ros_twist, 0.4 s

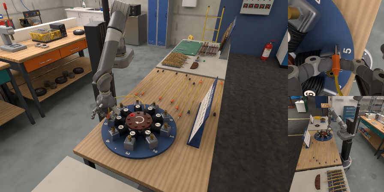R 149 -522 932, 0 0 -100, -99 14 0, 8, tips 0 -17 157, 30 98 175, 0 14 159, -30 98 175. Base. Camera 525 -1292 1644, -16 82 -56, 98 18 0

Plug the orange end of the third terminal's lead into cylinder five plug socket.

twist: {linear: {x: 0.002, y: -0.012, z: 0.036}, angular: {x: 0.12, y: -0.02, z: 0.00}}
gripper: {position: 0.000}
thumb: {thumb_x: 0.000, thumb_y: 0.010, thumb_z: -0.010}
index: {index_x: 0.000, index_y: -0.011, index_z: 0.005}
middle: {middle_x: 0.000, middle_y: -0.015, middle_z: -0.018}
ring: {ring_x: 0.000, ring_y: -0.011, ring_z: 0.007}
cmd_vel: {linear: {x: 0.000, y: 0.000}, angular: {z: 0.000}}
